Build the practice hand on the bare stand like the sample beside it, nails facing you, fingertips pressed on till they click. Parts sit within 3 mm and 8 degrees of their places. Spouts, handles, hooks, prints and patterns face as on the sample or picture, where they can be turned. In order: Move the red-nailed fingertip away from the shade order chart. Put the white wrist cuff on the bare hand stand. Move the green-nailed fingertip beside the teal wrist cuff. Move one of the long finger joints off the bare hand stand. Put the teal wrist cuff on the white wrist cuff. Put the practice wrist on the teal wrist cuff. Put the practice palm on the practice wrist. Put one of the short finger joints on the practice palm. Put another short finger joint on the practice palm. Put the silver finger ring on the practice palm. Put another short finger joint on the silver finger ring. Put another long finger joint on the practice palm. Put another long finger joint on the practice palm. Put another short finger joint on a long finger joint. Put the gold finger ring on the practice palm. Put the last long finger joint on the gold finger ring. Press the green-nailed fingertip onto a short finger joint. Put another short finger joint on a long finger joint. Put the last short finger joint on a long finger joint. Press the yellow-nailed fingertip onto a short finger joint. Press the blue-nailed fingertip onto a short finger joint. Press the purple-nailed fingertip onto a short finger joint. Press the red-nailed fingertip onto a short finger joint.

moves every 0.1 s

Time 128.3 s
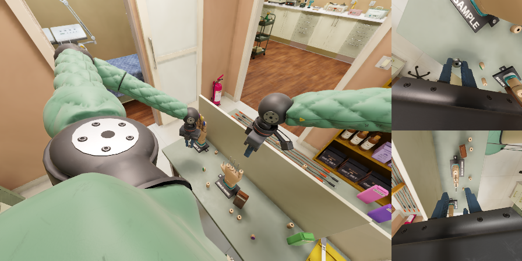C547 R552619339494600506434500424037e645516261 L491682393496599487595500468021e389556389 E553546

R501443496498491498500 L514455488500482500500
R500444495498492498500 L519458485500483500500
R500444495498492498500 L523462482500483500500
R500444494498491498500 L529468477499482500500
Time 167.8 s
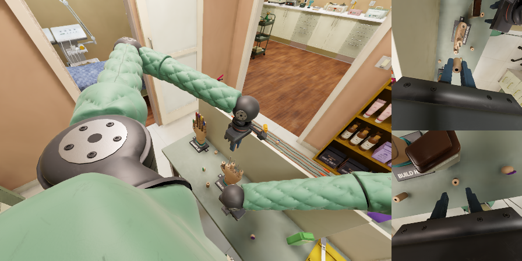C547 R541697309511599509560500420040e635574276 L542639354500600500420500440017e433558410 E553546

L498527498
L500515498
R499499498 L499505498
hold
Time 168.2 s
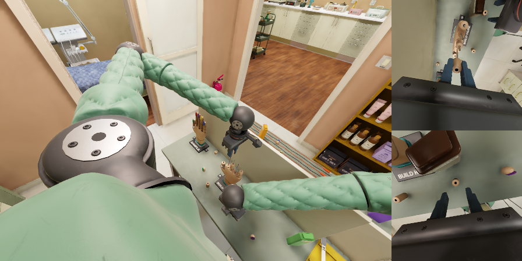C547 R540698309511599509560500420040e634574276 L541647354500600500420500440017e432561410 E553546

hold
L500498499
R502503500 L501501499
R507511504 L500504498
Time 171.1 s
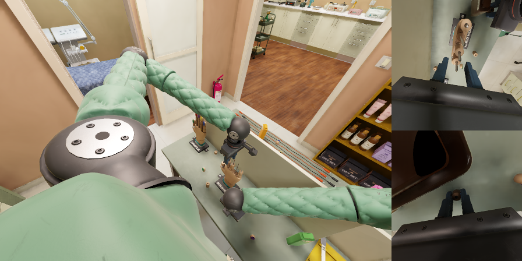C547 R543709311511599509560500420018e636587270 L540658354500600500420500440037e435566410 E553546

R491473493 L502464499
R490464492500503500500 L504468502
R494456495500511500500 L508464506e500487501
R499452498499519500500 L513457511e502482502
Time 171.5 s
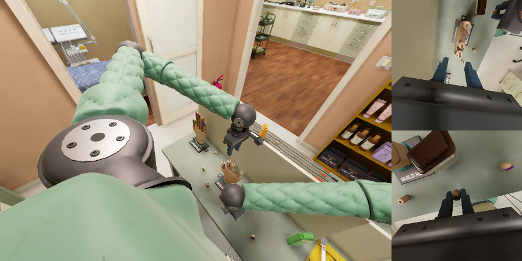C547 R540693309512599507551500414018e638580271 L543643356500600500420500440037e434560410 E553546

R500448501500523500500 L519453515
R500447502500524500500 L523454518
R500448504500524500500 L529461521
R500446508500525500500e506480498 L535468526
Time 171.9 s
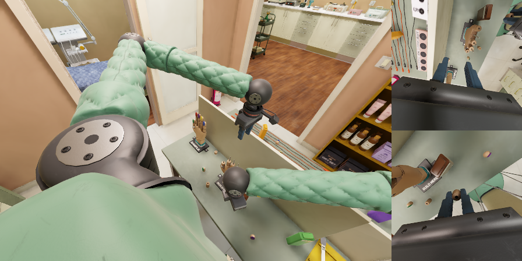C547 R540671311514599503518500402018e642573268 L554626366500600500420500440037e437554411 E553546

R500448511500524500500 L539482529
R500448515500525500500 L543491531e535496506
R501451521500525500500 L544501531e537498506
R500455526500525500500 L543507531e538503504
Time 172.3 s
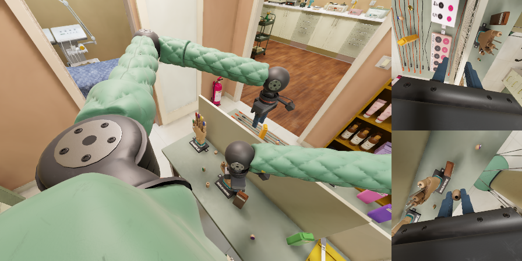C547 R540652317513599498485500401018e643565268 L570623378500600499420499440037e451551413 E553546

R500461532500524500500 L542512530e538508503
R500467538500524500500 L540517529e537508502
R499477544500524500500 L538525526e537510501
R499486547500524499500 L534531524
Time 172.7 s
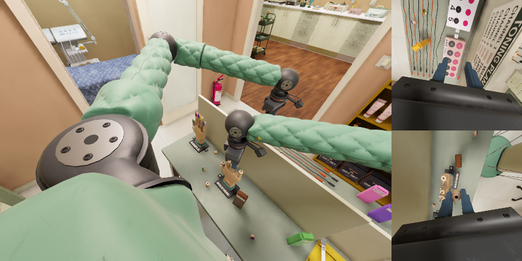C547 R540638334512599493451499413018e638561273 L587631391500600499420499440037e465554414 E553546

R500496546500523499500 L530538521
R500505542501521500500 L526543518
R500517528501519500500 L522547514
R500526515501516500500 L517551511e530525495
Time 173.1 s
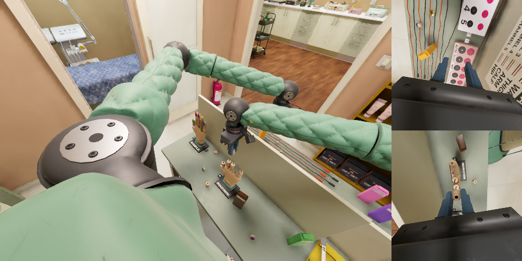C547 R540642352509599488423499436018e632564279 L600652400499600499420499440037e477562412 E553546

R499525505501510500500 L512553507e525524495
R499518500 L509551505e522526494
R500509498 L505551502e520529493
R499502498 L503547501e518526493
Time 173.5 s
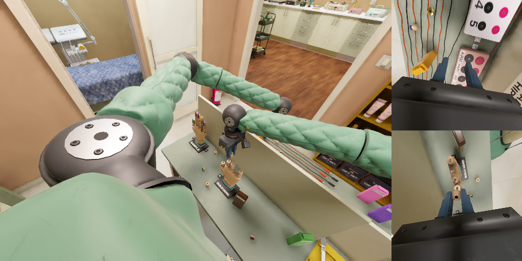C547 R540649353508599489420500440018e630570280 L603672402500600500420499440037e485571411 E553546

L500534500
L499521499
L500510498
hold
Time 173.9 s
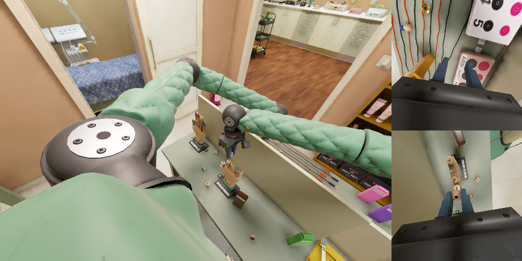C547 R539649353508599489420500440018e630570280 L604683403500600500420500440037e487576409 E553546

hold
hold
R501502499 L499498499
R501506499
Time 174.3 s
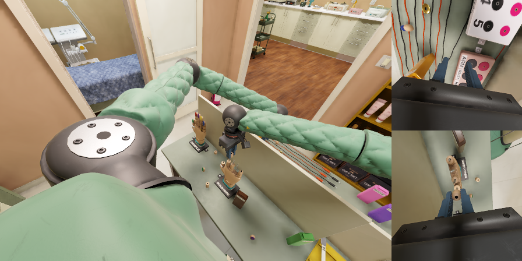C547 R540650353508599489420500440018e630570280 L604683403500600500420500440037e487576410 E553546

R501509499
R500509499
R500513498
R500517498
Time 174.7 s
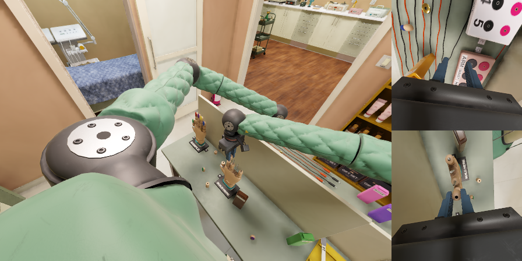C547 R540655353508599489420500440018e629573280 L604683403500600500420500440037e487576410 E553546

R500516498
R500511499
R500506499
R500501498
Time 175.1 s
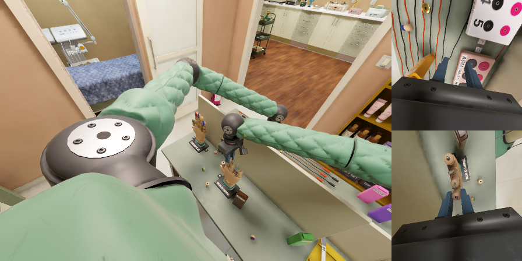C547 R540660353508599489420500440018e629576280 L604683403500600500420500440037e487576410 E553546

hold
hold
R500500498500500500519 L500498499500500500505
hold
